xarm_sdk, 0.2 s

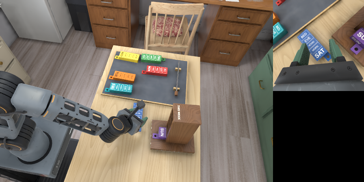R 520 161 61, 40 66 -64, 86 -51 1, 54. Base. Camera 567 -211 809, -8 56 -83, 99 17 1
arm.set_servo_cartesian([520.4, 161.1, 61.4, 179.5, -50.2, 59.7])
arm.set_gripper_position(491)
base.move(0.0, 0.0, 0.0)

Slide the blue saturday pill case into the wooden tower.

arm.set_servo_cartesian([519.7, 157.1, 61.4, 179.6, -49.7, 69.6])
base.move(0.1, 0.0, 0.0)
